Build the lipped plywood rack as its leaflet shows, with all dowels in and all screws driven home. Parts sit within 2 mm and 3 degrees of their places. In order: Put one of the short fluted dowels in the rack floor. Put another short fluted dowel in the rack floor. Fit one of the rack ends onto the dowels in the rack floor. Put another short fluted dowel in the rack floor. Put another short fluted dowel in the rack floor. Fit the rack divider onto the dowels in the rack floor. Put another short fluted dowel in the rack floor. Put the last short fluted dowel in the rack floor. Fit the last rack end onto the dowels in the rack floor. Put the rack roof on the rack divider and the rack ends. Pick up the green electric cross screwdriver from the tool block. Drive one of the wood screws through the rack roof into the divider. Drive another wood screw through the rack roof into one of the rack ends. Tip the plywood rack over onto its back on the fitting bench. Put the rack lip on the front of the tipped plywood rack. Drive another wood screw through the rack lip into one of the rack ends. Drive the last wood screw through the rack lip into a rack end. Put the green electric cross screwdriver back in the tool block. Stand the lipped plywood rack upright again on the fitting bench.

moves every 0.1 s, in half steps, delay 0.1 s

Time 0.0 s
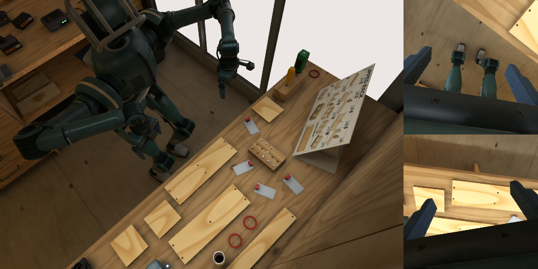C560 R431720368500600501545499589110e360660343 L509724435500600500455500411110e505679509

hold
R500494500 L500494500
R500482500e500482500 L500482500e500482500
R500466500e500464500 L500466500e500464500
R500454500e500456500 L500454500e500454500
R500450500e499456501 L500450500e499456499
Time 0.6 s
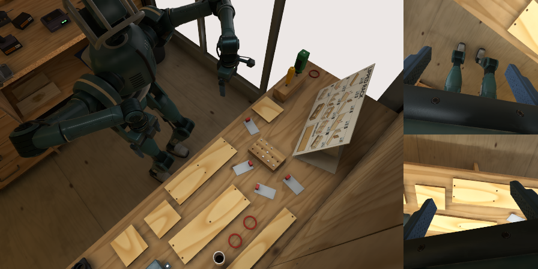C560 R431715368500600501545499589110e360656343 L509719435500600500455500411110e505675509

R500452500e499458501 L500452500e499458499
R500460500e500460500 L500458500e500460500
R500462500e500460500 L500462500e500460500
R500466500e501462499 L500466500e500462500
R500476500e503466497 L500476500e501468501
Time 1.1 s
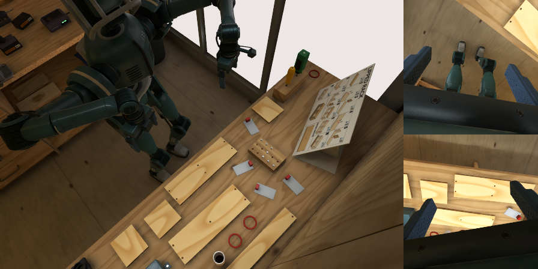C560 R431703368500600501545499589110e360645343 L509707435500600500454500411110e505663509

hold
hold
hold
hold
hold
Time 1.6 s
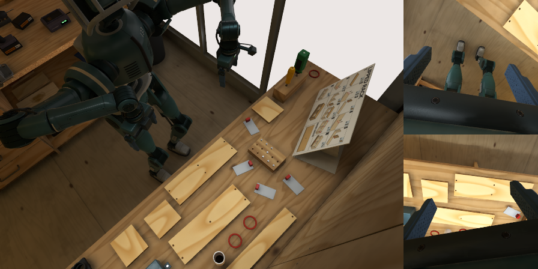C560 R431701368500600501545499589110e360640343 L509705435500600500455500411110e505659509

B501501497
B506504487
B514508471
B522513454
B529516442
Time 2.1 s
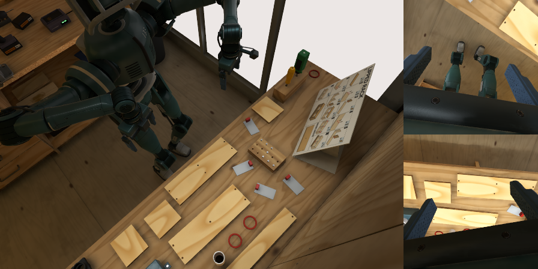C560 R429700366500600501550499586110e359640344 L511705429500600500449500414110e510659505

B532518435
B532518434
B530516438
B526514447
B519511459
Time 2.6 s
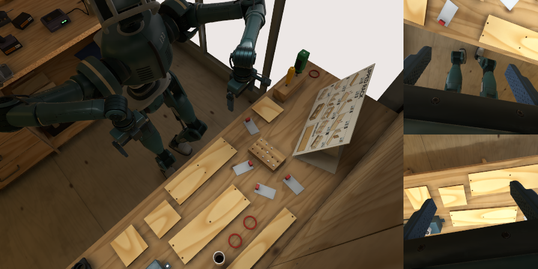C560 R425701360500600501569499572110e350640355 L519705401500600500431500428110e535659476

B511507476
hold
hold
hold
hold
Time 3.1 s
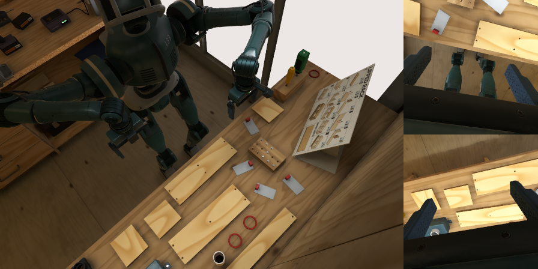C560 R423701359500600501573499568110e348640359 L520705395500600500426500432110e541659465

hold
L505518498500494500460
L509540493500488500460
L517568490500482500460
L523586486500476500460
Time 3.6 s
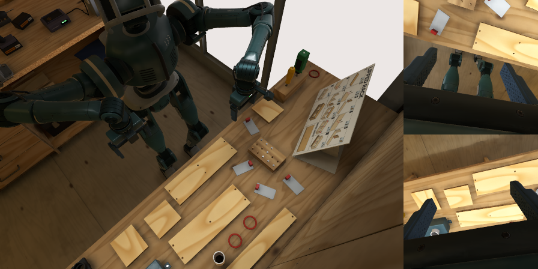C560 R423701359500600501573499568110e348640359 L521711393500600500431500428090e542661465

L527600483500470500460
L527608483498468499460
L527612483498468499460
L527608483500468500460
L526598485500472500466
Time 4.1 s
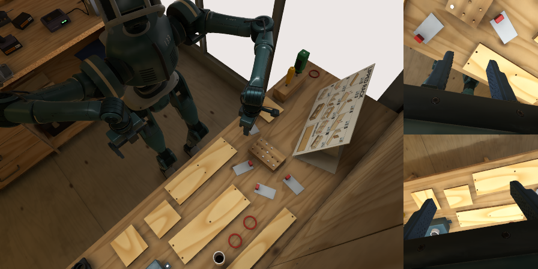C560 R423701359500600501573499568110e348640359 L528739389500600500454500411045e543674463

L523586486498476499500e494534484
L515562489498482499500e494526489
L509538493499488497500e496518494
L503520497e498508499
L503506499500498500500
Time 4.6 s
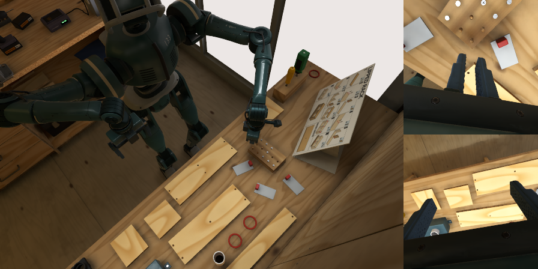C560 R423701359500600501573499568110e348640359 L532757387500600500470501405016e542683459

hold
hold
hold
hold
L501516498
L503534499
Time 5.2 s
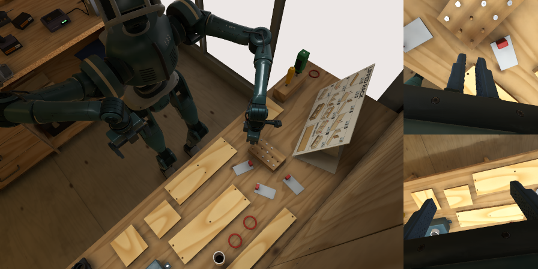C560 R423701359500600501573499568110e348640359 L533757386500600500470500404016e541684458

L505554498
L508560497498500499500
L504554500
L503542499
L501532498
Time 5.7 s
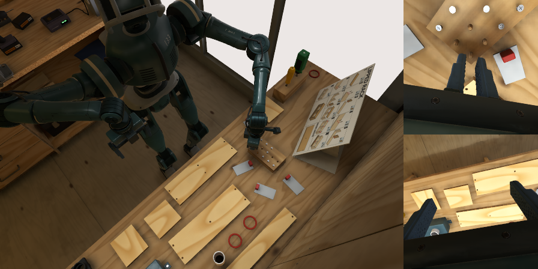C560 R423701359500600501573499568110e348640359 L534771386500600500470500404016e540691457

L500526500
L502514501
hold
hold
L498500499500500500484
hold
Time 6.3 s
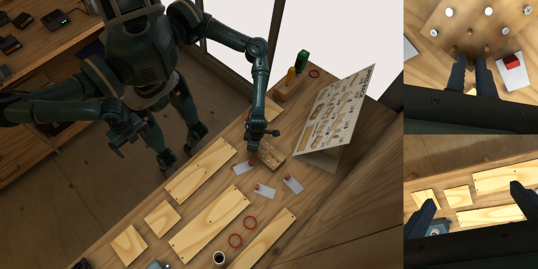C560 R423701359500600501573499568110e348640359 L534776386500600500470500405016e539694456

hold
hold
hold
hold
L500482500
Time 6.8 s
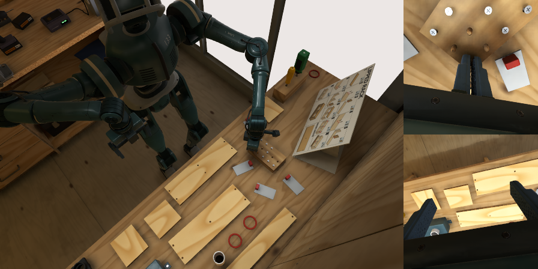C560 R423701359500600501573499568110e348640359 L534776386500600500470500404004e539694456

L499466502
L492460503500506500500
L481466505500512500500
L462474508500524500500
L445480511500536500500
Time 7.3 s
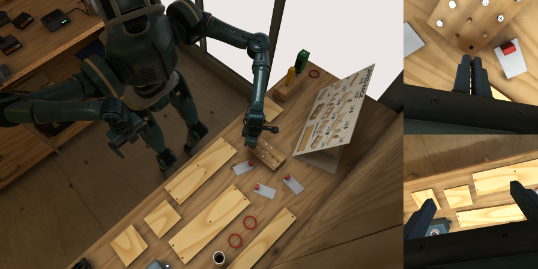C560 R423701359500600501573499568110e348640359 L531767387500600499464499407004e540690458

L435482516503542499500
L432482517503542499500
L440484514502538501500
L451488512502530501500
L466492509500520500500
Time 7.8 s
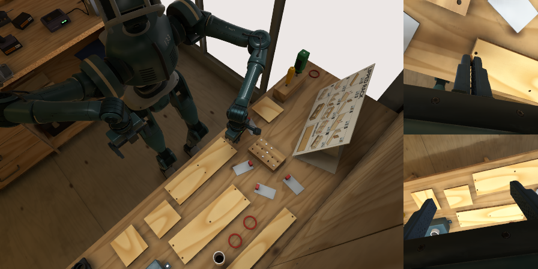C560 R423701359500600501573499568110e348640359 L514763391500600500433500426004e541686458

L478494506500514500500
L490498502
hold
hold
hold
R500504500e500506500 L500504500e501498498
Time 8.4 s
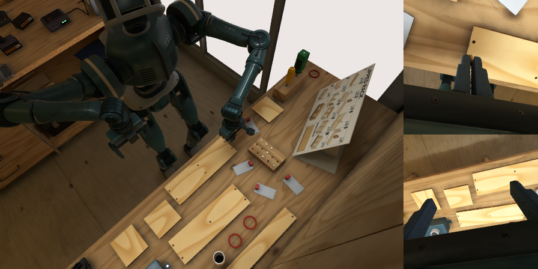C560 R423701359500600501573499568110e348640359 L510762392500600500427500432004e540686457

R500516500e500518500 L500514500e501510498
R500526500e500528500 L500526500e500524500
R500526500e500528500 L500528500e500528500
R500516500e499518502 L500516500
hold
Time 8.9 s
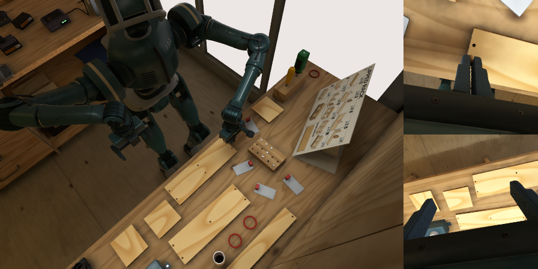C560 R423706359500600501573499568110e348645359 L510767392500600500427500432004e540689457

hold
hold
hold
L500516496
L501530494
L499534493
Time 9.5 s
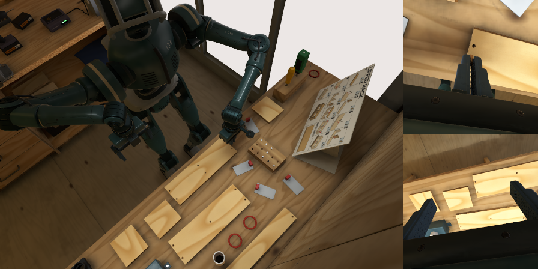C560 R423706359500600501573499568110e348646359 L510769391500600500427500432004e540692456

L501532492
L500526496
L501518498
L500514500
L500512500
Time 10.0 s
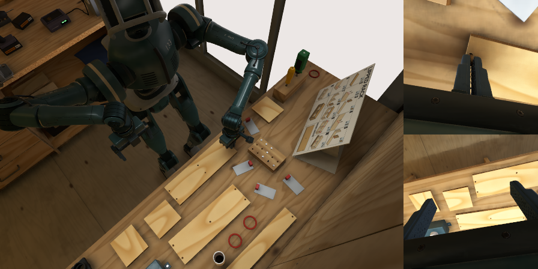C560 R423706359500600501573499568110e348646359 L510775390500600500427500432004e539695455

L500508500
hold
hold
L500510500
L500514500
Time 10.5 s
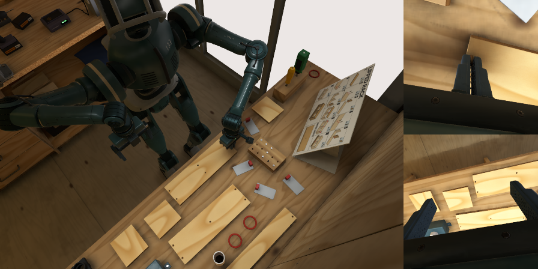C560 R423706359500600501573499568110e348646359 L510777390500600500427500432004e539696454

L500518500
L500520500
hold
hold
L500508500499502502514
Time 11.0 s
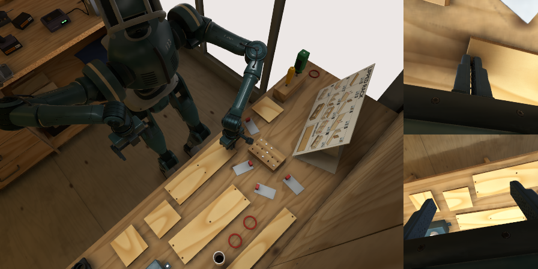C560 R423706359500600501573499568110e348646359 L510778390500600500427500432004e538697454

L500502500499502502512
L500498500500500500500
L500492500
L500478500
L500464500
